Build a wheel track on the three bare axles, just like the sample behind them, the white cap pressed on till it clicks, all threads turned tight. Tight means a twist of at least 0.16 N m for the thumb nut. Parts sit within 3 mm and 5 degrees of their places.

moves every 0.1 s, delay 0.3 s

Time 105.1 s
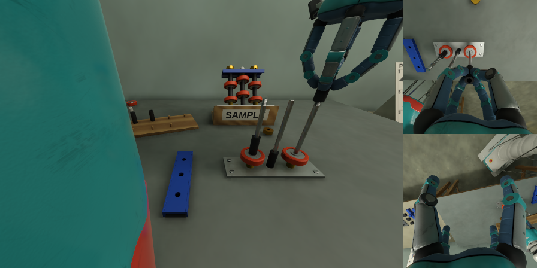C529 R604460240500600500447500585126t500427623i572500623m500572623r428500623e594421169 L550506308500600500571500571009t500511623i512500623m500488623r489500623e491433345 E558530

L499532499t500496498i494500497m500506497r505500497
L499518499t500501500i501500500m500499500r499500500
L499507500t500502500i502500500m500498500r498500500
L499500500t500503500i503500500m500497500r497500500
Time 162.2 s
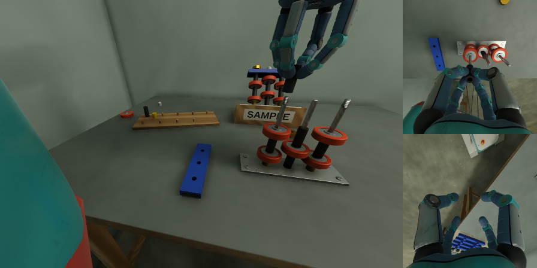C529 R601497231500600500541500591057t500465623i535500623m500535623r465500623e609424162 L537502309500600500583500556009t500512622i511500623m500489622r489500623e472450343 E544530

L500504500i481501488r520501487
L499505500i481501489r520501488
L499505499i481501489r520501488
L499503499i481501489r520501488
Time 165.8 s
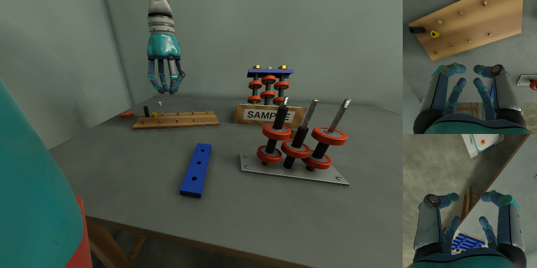C529 R601497231500600500541500591057t500465623i535500623m500535623r465500623e609424162 L474519354500600500583500556024t500519623i519500623m500481623r481500623e407452337 E544530

L460511527
L469509522
L481505514
L492501505
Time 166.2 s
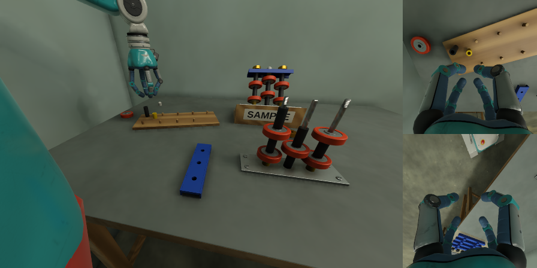C529 R601497231500600500541500591057t500465623i535500623m500535623r465500623e609424162 L454525369500600500583500556024t500519623i519500623m500481623r481500623e397450330 E544530

hold
hold
hold
hold
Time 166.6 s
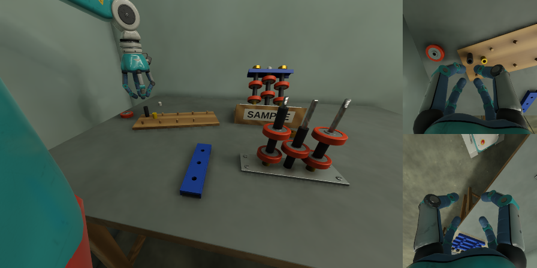C529 R601497231500600500541500591057t500465623i535500623m500535623r465500623e609424161 L447527374500600500583500556024t500519623i519500623m500481623r481500623e396450328 E544530

hold
L501499500
hold
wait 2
L499508503
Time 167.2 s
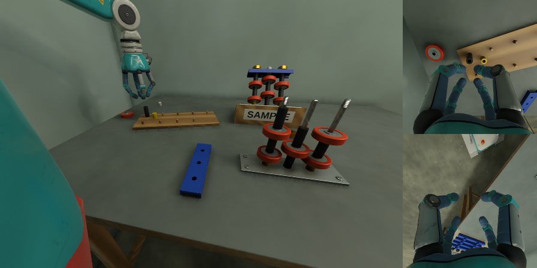C529 R601497231500600500541500591057t500465623i535500623m500535623r465500623e609424162 L447527374500600500583500556024t500519623i519500623m500481623r481500623e396450329 E544530

L499518506
L500523505
L500523503t500497500i497500500m500503500r504500500
L500519500t500496500m500504500r505500500
L499513499i496500500m500504500r505500500
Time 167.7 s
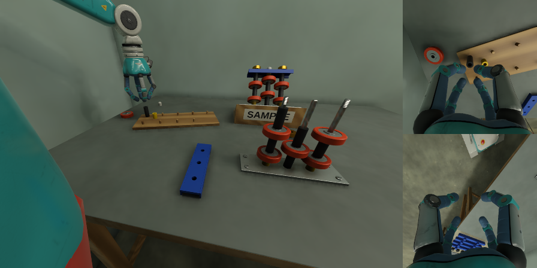C529 R601497231500600500541500591057t500465623i535500623m500535623r465500623e609424162 L447531375500600500583500556024t500519623i519500623m500481623r481500623e397451330 E544530

L499506499t500496500i496500500m500504500r505500500
L500501500t500496500i496500500m500504500r505500500
L500499500t500496500i496500500m500505500r505500500
L500497500i496500500m500505500
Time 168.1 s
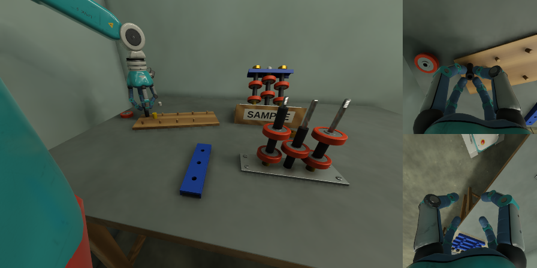C529 R601497231500600500541500591057t500465623i535500623m500535623r465500623e609424161 L447540376500600500583500556018t500516623i516500623m500484623r485500623e399454332 E544530

L500486499t500497499i495500498m500505498r506500497
L503474497t500492495i488500493m500512492r513500492
L514465490t500488492i482500488m500519487r519500487
L526462482t500488492i482500488
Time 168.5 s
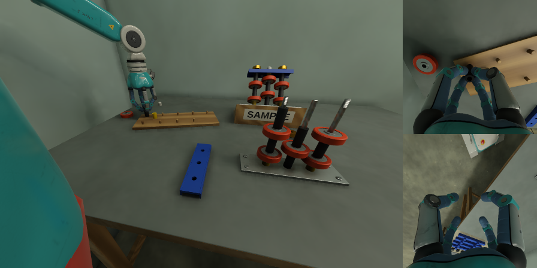C529 R601497231500600500541500591057t500465623i535500623m500535623r465500623e609424162 L447540376500600500583500556012t500513623i514500624m500487624r488500624e399455333 E544530

L539467475t500488493i482500489m500517489
L547474470i483500490m500517490r518500489e516498511
L551479467e523500516
L552482466e527502518
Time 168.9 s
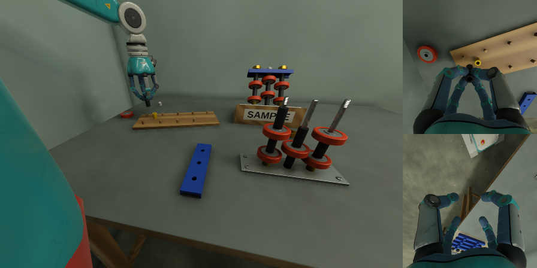C529 R601497231500600500541500591057t500465623i535500623m500535623r465500623e609424162 L453527372500600500583500556009t500511622i512500622m500489622r489500622e398451331 E544530

L552485466
L552485466
L553485466
L553485466
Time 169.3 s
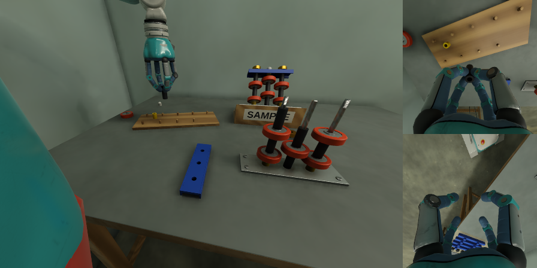C529 R601497231500600500541500591057t500465623i535500623m500535623r465500623e609424162 L474518359500600500583500556009t500511622i512500622m500489622r489500622e406451337 E544530

L552485466500499500500e552500514
L552485466e557496509
L552485465
L552485465
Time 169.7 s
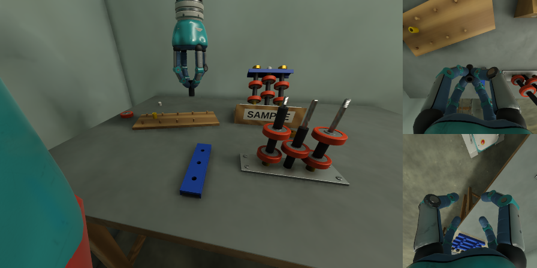C529 R601497231500600500541500591057t500465623i535500623m500535623r465500623e609424162 L497512344500600500583500556009t500511622i512500622m500489622r489500622e425453345 E544530

L552485466
L552485466
L553485465
L552486466
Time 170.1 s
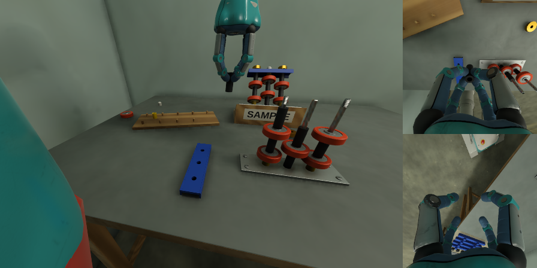C529 R601497231500600500541500591057t500465623i535500623m500535623r465500623e609424161 L520506330500600500582500557009t500511622i512500622m500489622r489500622e450452348 E544530

L548489468
L542493472
L533499478
L523503484
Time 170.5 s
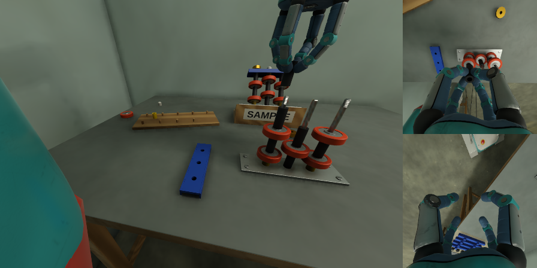C529 R601497231500600500541500591057t500465623i535500623m500535623r465500623e609424161 L543500315499600500582500557009t500511622i512500622m500489622r489500622e475450341 E544530

L513505491
L505506496
hold
hold
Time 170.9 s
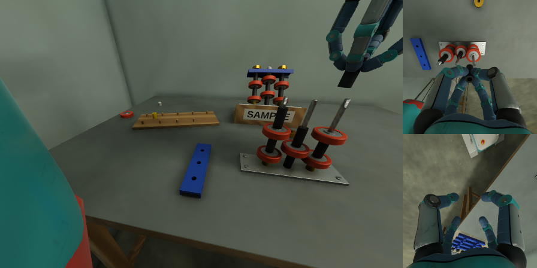C529 R601497231500600500541500591057t500465623i535500623m500535623r465500623e609424162 L558500306499600500582501557009t500511622i512500622m500489622r489500622e491450333 E544530

hold
hold
hold
L498499500
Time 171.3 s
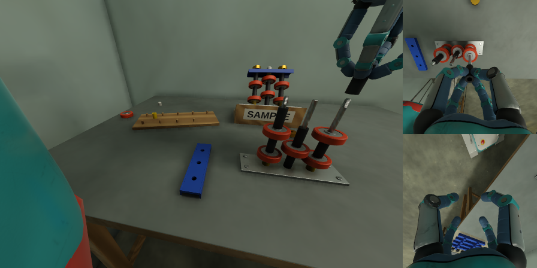C529 R601497231500600500541500591057t500465623i535500623m500535623r465500623e609424161 L559502305500600500582500557009t500511622i512500622m500489622r489500622e492451332 E544530

hold
hold
hold
L500499499
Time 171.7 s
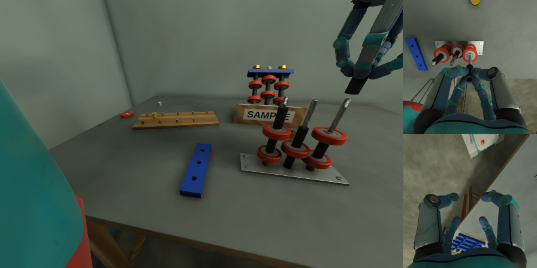C529 R601497231500600500541500591057t500465623i535500623m500535623r465500623e609424161 L559502305500600500582500557009t500511622i512500622m500489622r489500622e492451332 E544530

L501501499
L501503499
L500504499
L500504499i483501490r518501490
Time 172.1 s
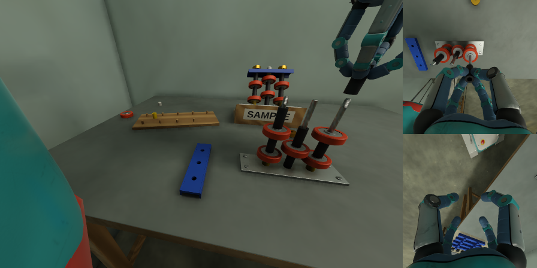C529 R601497231500600500541500591057t500465623i535500623m500535623r465500623e609424161 L559502305500600500582500557009t500511622i512500622m500489622r489500622e492451332 E544530

L499504499i483501490r518501490
L499504500i483501490r518501490
L499502500i483501490r518501489
Li483501490r518501489
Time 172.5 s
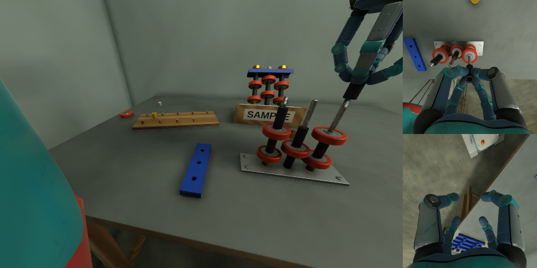C529 R601497231500600500541500591057t500465623i535500623m500535623r465500623e609424161 L560504305500600500582500557009t500511622i512500622m500489622r489500623e492452332 E544530

Li483501490r518501489
Li483501490r518501489
L500500499i483501490r518501489
L500508499i483501490r518501489
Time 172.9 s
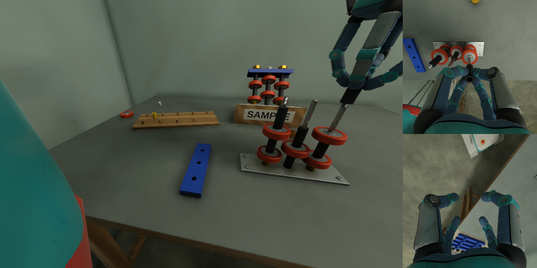C529 R601497231500600500541500591057t500465623i535500623m500535623r465500623e609424161 L559506305500600500582500557009t500511622i512500622m500489622r489500623e492453332 E544530

L499517499i483501490r518501489
L499521500i483502490r518502489
L499521500t500491495i487501493m500513493r514501492
L499518499t500497499i495500498m500505498r505500498
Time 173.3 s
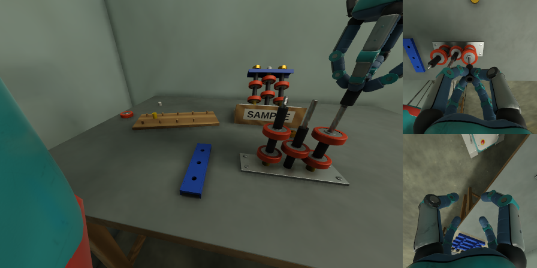C529 R601497231500600500541500591057t500465623i535500623m500535623r465500623e609424161 L560507305500600500582500557009t500511622i512500622m500489622r489500623e493454332 E544530

L499514499t500501500i501500500m500499500r499500500
L499507499t500502500i502500500m500498500r498500500
L500501499t500503499i503500499m500497499r497500499
L500489499t500504500i503500500m500496500r496500500
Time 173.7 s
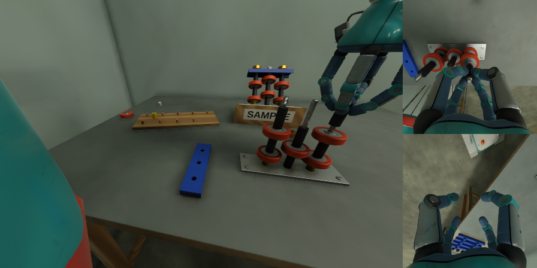C529 R601497231500600500541500591057t500465623i535500623m500535623r465500623e609424161 L559515305500600500582500557010t500512622i512500622m500488622r489500623e493459333 E544530

L499477500t500503500i503500500m500497500r497500500
L496467502m500497500r495500500
L490465505t500504500i505500500m500495500r494500500
L475473513t500513501i513500501m500487501r486500501
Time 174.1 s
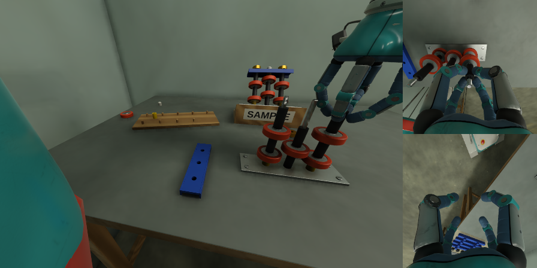C529 R601497231500600500541500591057t500465623i535500623m500535623r465500623e609424161 L559517305500600500582500557017t500515622i515500622m500485622r486500623e493459333 E544530

L461485521t500518501i518500501m500482501r483500501e462489521
L449495528r486500500e450493525
L444502530
L442507530
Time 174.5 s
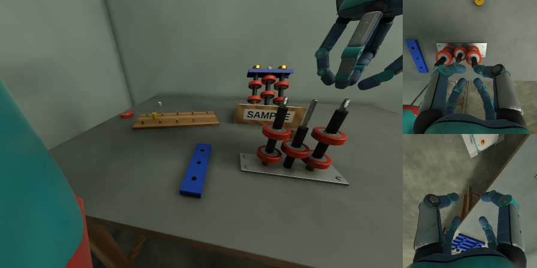C529 R601497231500600500541500591057t500465623i535500623m500535623r465500623e609424162 L557505306500600500582500557025t500519622i519500622m500481622r481500623e487452336 E544530

L443509531
L444511531
L444513530
L444514530
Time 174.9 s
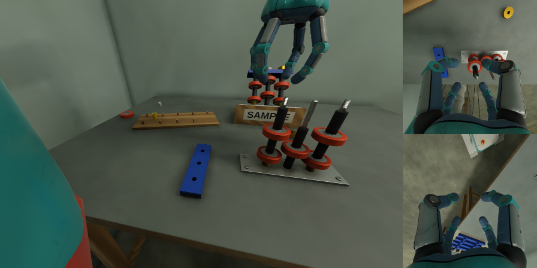C529 R601498231500600500541500591057t500465623i535500623m500535623r465500623e609424162 L532505320500600500582500557057t500536623i535500623m500465623r465500623e464451346 E544530

L444514530
L444514530
L444515531
L444515531
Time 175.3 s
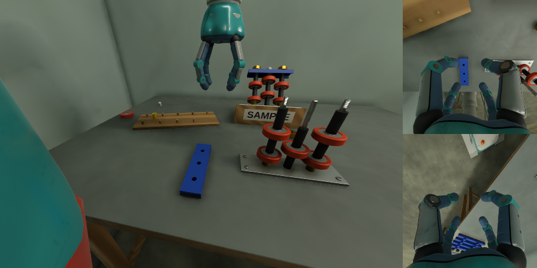C529 R601498231500600500541500591057t500465623i535500623m500535623r465500623e609424162 L508511333500600500582500557058t500536623i536500623m500464623r464500623e437454348 E544530

L445515530
L445514530
L444514531
L444514531
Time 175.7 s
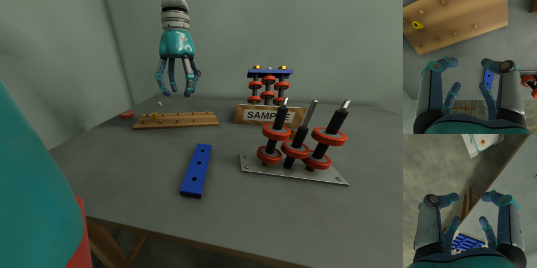C529 R601498231500600500541500591057t500465623i535500623m500535623r465500623e609424162 L487517345500600500582500557058t500536623i536500623m500464623r464500623e412453340 E544530

L445515530
L445515530
L445515530
L447514529
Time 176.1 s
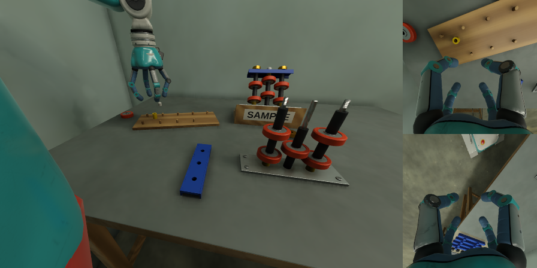C529 R601498231500600500541500591057t500465623i535500623m500535623r465500623e609424162 L460525360500600500582500557058t500536623i536500623m500464623r464500623e397450330 E544530

L451512527
L461510522
L471507516
L484503508
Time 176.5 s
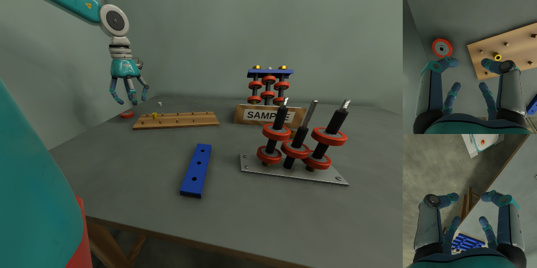C529 R601498231500600500541500591057t500465623i535500623m500535623r465500623e609424162 L436532373500600500582500557058t500536623i536500623m500464623r464500623e392448324 E544530

L495500502
L500499500
hold
L500500500
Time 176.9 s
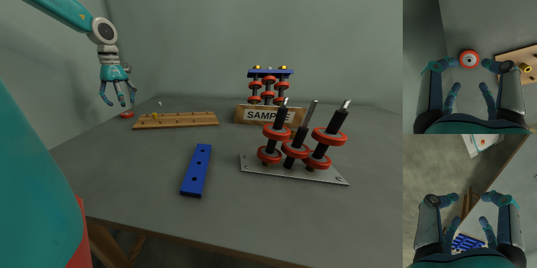C529 R601498231500600500541500591057t500465623i535500623m500535623r465500623e609424162 L424535380500600500582500557058t500536623i536500623m500464623r464500623e391448324 E544530

L501508503
L501517506
R500499500 L501523505
L500524503t500496500i495500500m500505500r504500500
L500519500500500500500t500495500r505500500
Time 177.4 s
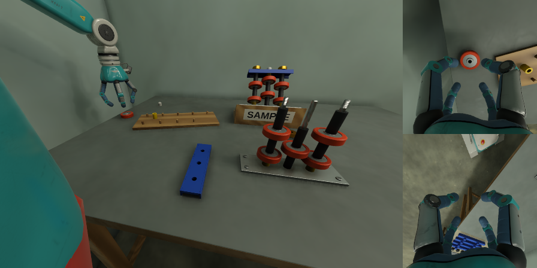C529 R601498231500600500541500591057t500465623i535500623m500535623r465500623e609424162 L423536381500600501582500557058t500536623i536500623m500464623r464500623e392449325 E544530

L500513500t500495500i495500500m500505500r505500500
L500506500t500495500i495500500m500505500r505500500
Lt500495500i495500500m500505500r505500500
L499499499t500495500i495500500m500506500r505500500
